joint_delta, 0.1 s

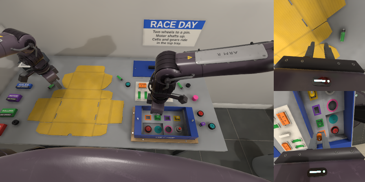R joints 98 21 -111 112 -70 0 94, 380 -46 94, 0 0 -100, -100 7 0, 14. L joints 102 67 -126 77 -67 10 69, 476 497 70, 0 -1 -100, 53 85 -1, 29. Torso joints 722. Base. Head 7 57. Camera 125 11 640, 54 6 -84, 12 -99 0

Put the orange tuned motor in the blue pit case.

R500459494489514499476486 L458462515359500546461500 T494 B500500500
